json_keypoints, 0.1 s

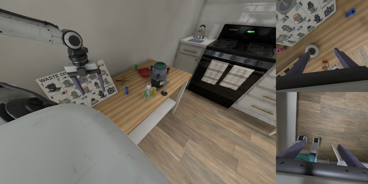R 311 -203 356, 0 0 -100, 0 -100 0, 128. L 228 513 223, 1 0 -100, 87 -50 0, 99. Base. Head 45 42. Camera 128 59 565, 53 52 -67, 71 -71 0
{"right": {"points": [311.2, -203.1, 475.6, 311.3, -129.0, 355.6, 311.3, -277.0, 355.6]}, "left": {"points": [227.7, 512.7, 343.1, 279.9, 483.4, 223.4, 176.9, 542.2, 222.8]}, "base": [0.0, 0.0, 0.000], "head": [0.783, 0.732]}

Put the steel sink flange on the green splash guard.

{"right": {"points": [312.1, -203.2, 475.3, 312.1, -129.1, 355.4, 312.1, -277.1, 355.3]}, "left": {"points": [228.5, 512.7, 342.9, 280.5, 483.4, 223.1, 177.6, 542.2, 222.7]}, "base": [-46.0, 0.0, 0.002]}
